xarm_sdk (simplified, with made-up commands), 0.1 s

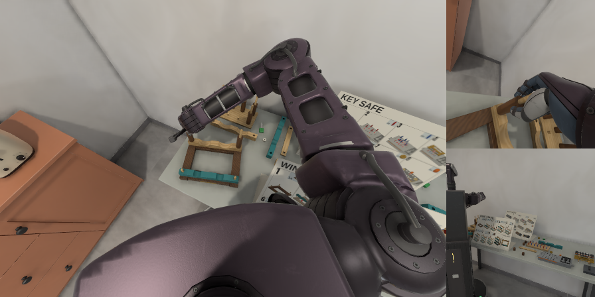R 481 45 130, 2 -2 -100, 95 31 1, 17, tips 14 25 104, 20 54 105, 5 54 105, -9 36 47, -18 35 43. Base. Camera 113 -16 645, 44 -10 -89, -23 -97 0
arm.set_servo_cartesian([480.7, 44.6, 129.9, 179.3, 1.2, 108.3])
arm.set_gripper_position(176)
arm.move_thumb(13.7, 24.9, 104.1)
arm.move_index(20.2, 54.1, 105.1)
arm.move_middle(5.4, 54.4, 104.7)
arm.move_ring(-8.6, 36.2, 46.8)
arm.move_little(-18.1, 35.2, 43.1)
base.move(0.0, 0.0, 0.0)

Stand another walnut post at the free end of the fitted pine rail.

arm.set_servo_cartesian([480.9, 44.8, 128.2, 179.2, 1.1, 108.3])
arm.set_gripper_position(34)
arm.move_thumb(14.2, 26.9, 103.6)
arm.move_index(19.6, 54.1, 105.1)
arm.move_middle(5.3, 53.9, 104.3)
arm.move_ring(-8.9, 35.5, 47.0)
arm.move_little(-17.7, 35.2, 43.2)
